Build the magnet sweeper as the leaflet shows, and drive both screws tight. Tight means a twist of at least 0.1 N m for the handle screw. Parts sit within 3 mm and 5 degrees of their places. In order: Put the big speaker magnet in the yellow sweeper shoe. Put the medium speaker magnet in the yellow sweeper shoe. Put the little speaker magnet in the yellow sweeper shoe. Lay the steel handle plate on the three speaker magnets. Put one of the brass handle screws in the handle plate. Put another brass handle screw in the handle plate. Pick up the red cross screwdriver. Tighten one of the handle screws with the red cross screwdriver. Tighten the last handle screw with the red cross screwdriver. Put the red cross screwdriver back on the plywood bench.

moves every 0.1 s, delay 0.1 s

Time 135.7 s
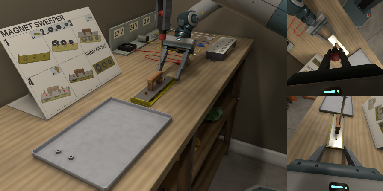C529 R522618497465571438413500549075e609546590 L515564485499600500555500417032e518505400

L490496479500430500500e504485483
L490497479500430500500e505485483
L490498480500430500500e506484484
L490498480500431500500e506484484
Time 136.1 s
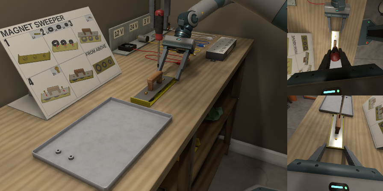C529 R522618497466571438413500549075e609546590 L512563478500600499598500480032e519499394

L490498480500431500500e507484485
L490499479500431500500e507484485
L489499479500431500500e508484486
L490499479500431500500e509484487
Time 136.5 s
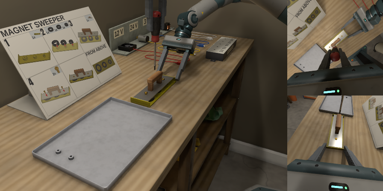C529 R522618497466571438413500549075e609546590 L508563471500600499578500563032e523492387

L490499479500430501500e510484488
L490499480500430501500e510484489
L490501480500431500500e510484490
L490503480500432500500e511484492
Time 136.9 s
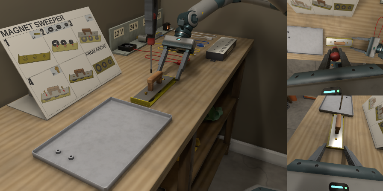C529 R522618497466571438413500549075e609546590 L505563466500600500520500598032e525487384

L491506481500433500500e511485494
L492508484500436500500e507491495
L493510486500443500500e500499494
L495514489500457500500e496505495
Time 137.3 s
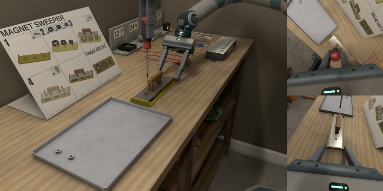C529 R522618497465571438413500549075e609546590 L501565460501600500447501585032e529482381

L496517491500473501500
L498518494500486501500
L500515496
L501511498
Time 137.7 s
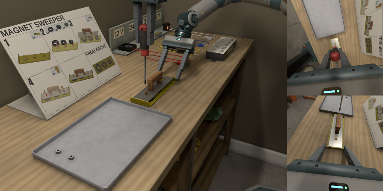C529 R522618497465571438413500549075e609546590 L500570458500600500419500559032e528483379

L501507498
hold
hold
hold
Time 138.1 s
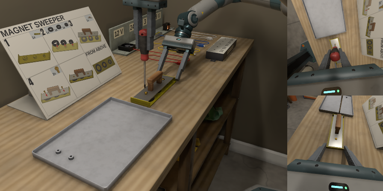C529 R522618497465571438413500549075e609546590 L500573457500600500418500557032e527484379

hold
L503502502
L505505505
L505508505
L503509502
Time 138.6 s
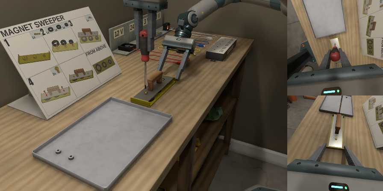C529 R522618497465571438413500549075e609546590 L500575458500600500418500557032e527485380

L501508500
L501507499
L501505499
L501504499500504500500
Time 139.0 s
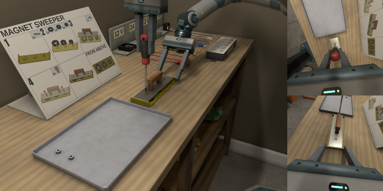C529 R522618497466571438413500549075e609546590 L501577459500600500418500557032e526486381

L501502499500524500500e493511499
L501501499501547500500
L501501499501565499500e485523492
L501500499501573499500
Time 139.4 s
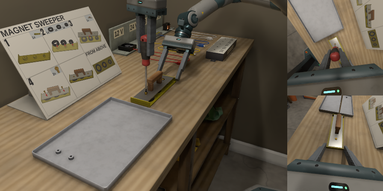C529 R522618497465571438413500549075e609546590 L501578459500600499439500580032e525488380

L501500500501576499500
L501500500500577499500e485526495
L501500500500577499500
L502500500501573499500e489522497
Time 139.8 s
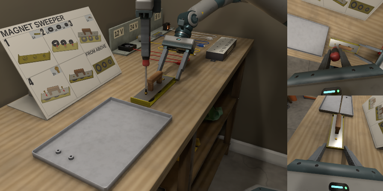C529 R522618497465571438413500549075e609546590 L501579459500600499520501598032e520496378

L502500499501553500500
hold
L501500499501512500500
hold
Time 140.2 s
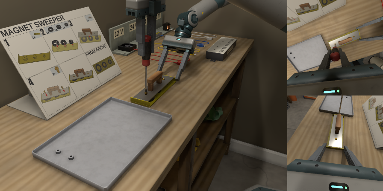C529 R522618497465571438413500549075e609546590 L501579459500600500570501572032e517501376

hold
hold
hold
L501501499500521500500
L501501499500543500500
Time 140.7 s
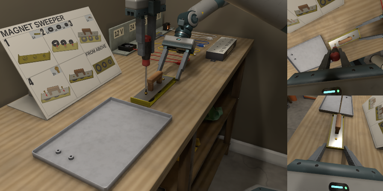C529 R522618497465571438413500549075e609546590 L501579459500600499570500571032e517501376

L501502498500560500500e492518498
L501502498501566499500
L501502498501568500500
L501502498500569500500e493518499
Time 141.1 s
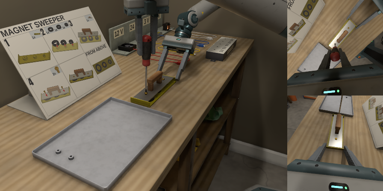C529 R522618497465571438413500549075e609546590 L501579459500600499597500523032e515506376

L501502498500569500500
L501502498500569500500
L501502498500569500500e494517499
L500502498500569500500
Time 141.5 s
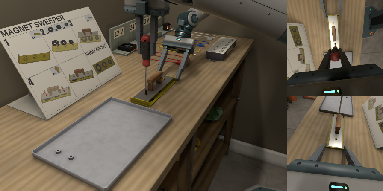C529 R522618497465571438413500549075e609546590 L501579459500600500586500449032e513511375

L500502498500569500500e495515499
L500502498500569500500
L500502498501569500500
L500501498501565500500e496513499
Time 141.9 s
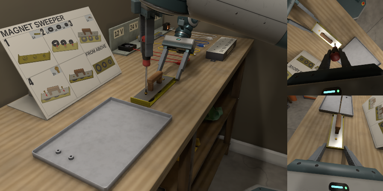C529 R522618497465571438413500549075e609546590 L501579459500600500526500403032e512515375

L500497498501546500500
L500493499500520500500
L501492499500484500500
L501492500500455500500
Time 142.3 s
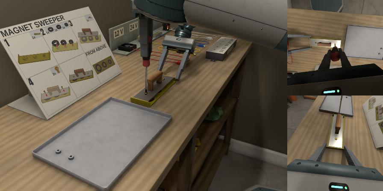C529 R522618497465571438413500549075e609546590 L501578459500600500471500404032e511517374

L502495499500437500500e504487501
L501497500500429500500e505485502
L501498499500427500500
L501499500500426500500
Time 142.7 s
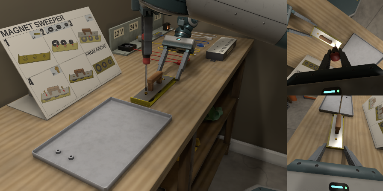C529 R522618497465571438413500549075e609546590 L501577459500600500528500404032e512514374

L501499499500425500500e505485504
L500499500500423500500
L500499499500422500500e507482505
L500499499500421500500
